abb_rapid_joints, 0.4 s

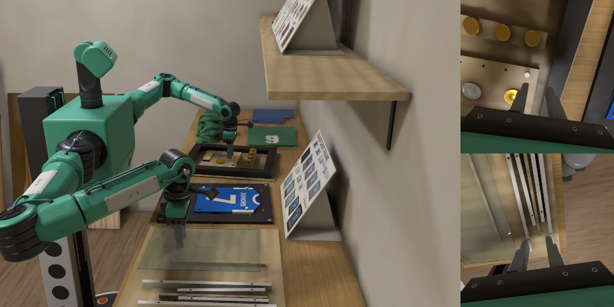R joints 81 88 -68 125 97 -100 38, 406 -442 201, 0 1 -100, -1 -100 -1, 30. L joints 112 76 -122 109 92 -78 24, 500 460 87, 0 0 -100, -13 -99 0, 32. Torso joints 598. Base. Camera 581 -1443 831, -4 93 -36, 100 4 -1
T_ROB_R: MoveAbsJ [80.7,87.9,-68.1,124.9,97.5,-100.4,38.1], vmax, fine, tool0;
T_ROB_R: g_MoveTo 30.5;
T_ROB_L: MoveAbsJ [111.8,76.1,-121.8,109.4,91.6,-78.3,24.3], vmax, fine, tool0;
T_ROB_L: g_MoveTo 32.3;
Set_torso [598.5];
Set_base [0.0,0.0,0.0];

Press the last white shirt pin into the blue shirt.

T_ROB_R: MoveAbsJ [80.7,88.0,-68.1,124.9,97.5,-100.3,38.1], vmax, fine, tool0;
T_ROB_L: MoveAbsJ [110.1,76.1,-121.6,105.5,91.2,-77.0,20.3], vmax, fine, tool0;
Set_base [0.1,0.0,0.0];
